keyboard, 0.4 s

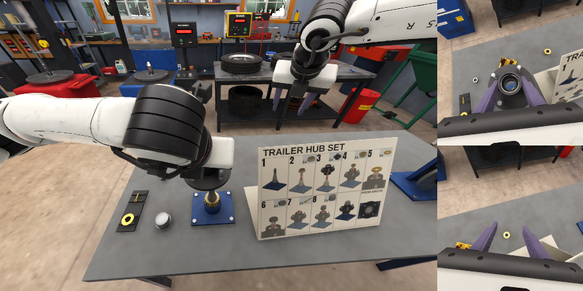R 230 235 441, 21 85 48, 92 0 -39, 68. L -32 292 256, 6 82 56, 99 0 -10, 58. Base. Camera 1335, 0 67 74, 100 0 0

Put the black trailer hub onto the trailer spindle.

L> d8 f2 s10 x10
